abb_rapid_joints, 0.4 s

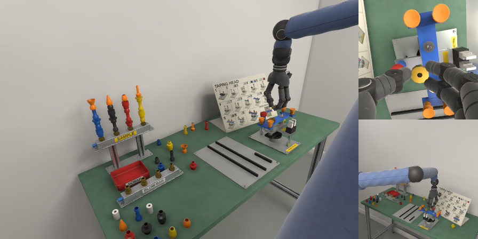R joints 116 55 -128 91 -74 14 -57, 785 -542 1052, 0 0 -100, -100 0 0, 20, tips 0 -22 176, 15 20 178, -15 21 178. Torso joints 780. Base. Camera 41 272 1495, 84 -32 -44, -39 -92 -7
MoveAbsJ [116.5,55.3,-128.2,90.8,-73.9,14.1,-57.5], vmax, fine, tool0;
g_MoveTo 20.1;
Set_thumb [0.0,-22.0,176.1];
Set_index [15.2,20.5,177.8];
Set_middle [-15.2,20.6,177.8];
Set_torso [779.9];
Set_base [0.0,0.0,0.0];

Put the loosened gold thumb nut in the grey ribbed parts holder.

MoveAbsJ [113.2,47.8,-124.9,89.6,-72.8,15.2,-50.7], vmax, fine, tool0;
g_MoveTo 5.2;
Set_thumb [0.0,-15.6,173.8];
Set_index [15.2,15.1,176.4];
Set_middle [-15.2,15.3,176.3];
Set_base [0.0,0.0,-0.1];
